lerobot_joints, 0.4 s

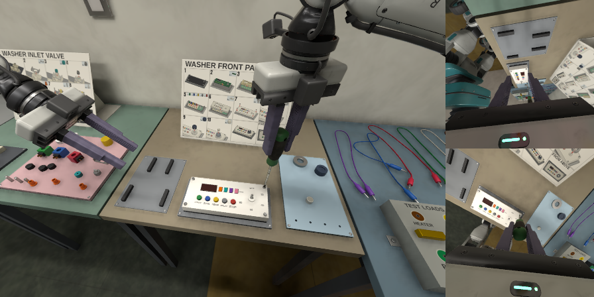R joints 108 29 -85 99 -72 101 -125, 422 -100 193, 0 0 -100, 30 -95 0, 32. L joints 106 72 -104 97 -42 78 -76, 424 246 149, -7 -70 -71, 100 -10 0, 46. Torso joints 277. Base. Camera 151 4 449, 71 3 -70, 4 -100 0
{"right_j1.pos": 107.5, "right_j2.pos": 29.1, "right_j3.pos": -84.5, "right_j4.pos": 99.2, "right_j5.pos": -72.2, "right_j6.pos": 101.1, "right_j7.pos": -124.7, "right_grip.pos": 25, "left_j1.pos": 105.8, "left_j2.pos": 72.3, "left_j3.pos": -104.0, "left_j4.pos": 96.7, "left_j5.pos": -41.7, "left_j6.pos": 77.5, "left_j7.pos": -76.4, "left_grip.pos": 36, "t1.pos": 277.4, "forward.pos": 0.0, "left.pos": 0.0, "turn_left.pos": 0.0}

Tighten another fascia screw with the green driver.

{"right_j1.pos": 109.0, "right_j2.pos": 29.5, "right_j3.pos": -86.9, "right_j4.pos": 99.5, "right_j5.pos": -71.2, "right_j6.pos": 99.3, "right_j7.pos": -93.4, "right_grip.pos": 0, "left_j1.pos": 105.8, "left_j2.pos": 72.2, "left_j3.pos": -104.0, "left_j4.pos": 96.6, "left_j5.pos": -41.7, "left_j6.pos": 77.6, "left_j7.pos": -76.4, "left_grip.pos": 36, "t1.pos": 277.1, "forward.pos": 0.0, "left.pos": 0.0, "turn_left.pos": 0.0}
